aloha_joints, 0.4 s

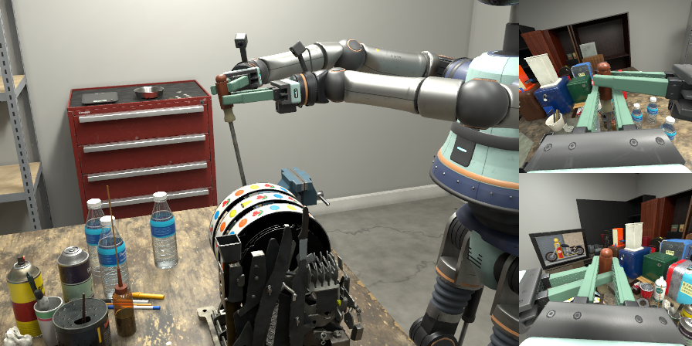R joints 106 5 -130 32 -129 -41 89, 727 32 1329, 51 86 5, 85 -49 -18, 23. L joints 102 14 -97 75 -164 57 84, 721 37 1308, 100 -5 -5, -6 -99 -9, 22. Torso joints 434. Camera 941 1044 1540, -25 -90 -35, -96 28 -2
[1.785, 0.248, -1.695, 1.309, -2.870, 0.994, 1.461, 0.28, 1.848, 0.091, -2.271, 0.558, -2.244, -0.717, 1.558, 0.28, 0.434]

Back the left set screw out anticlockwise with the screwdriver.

[1.786, 0.272, -1.692, 1.331, -2.859, 0.993, 1.466, 0.00, 1.871, 0.101, -2.267, 0.611, -2.240, -0.669, 1.534, 0.00, 0.433]
